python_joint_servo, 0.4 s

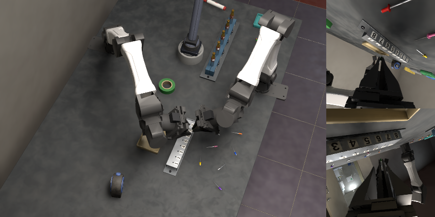R joints 35 52 53 67 26 -70, 385 92 76, -47 77 -43, -88 -43 18, 32. L joints 14 1 129 15 46 -29, 367 118 63, 23 -78 -59, 87 43 -22, 7. Camera 1373 265 1656, -55 -14 -83, -30 95 3
right.servo_j([0.609, 0.910, 0.924, 1.173, 0.446, -1.219])
right.gripper.move(0.032)
left.servo_j([0.241, 0.021, 2.248, 0.261, 0.798, -0.504])
left.gripper.move(0.007)

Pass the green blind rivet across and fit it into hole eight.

right.servo_j([0.609, 0.911, 0.925, 1.171, 0.441, -1.220])
right.gripper.move(0.014)
left.gripper.move(0.000)
